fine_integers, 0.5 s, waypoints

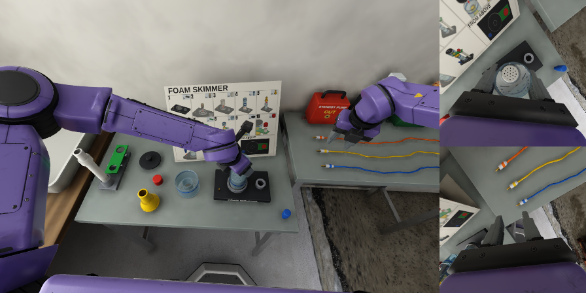R 524 -352 204, 20 -6 -98, -36 -93 -2, 40. L 452 -48 152, 30 -32 -90, -73 -68 0, 63. Base. Head 3 53. Camera 124 4 690, 59 3 -80, 5 -100 0
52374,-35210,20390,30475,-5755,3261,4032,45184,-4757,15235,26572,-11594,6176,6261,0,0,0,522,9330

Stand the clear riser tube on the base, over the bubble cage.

52401,-35232,20367,30422,-5841,3342,4032,45184,-4757,13835,26580,-11585,6186,5568,14,0,0,531,9330
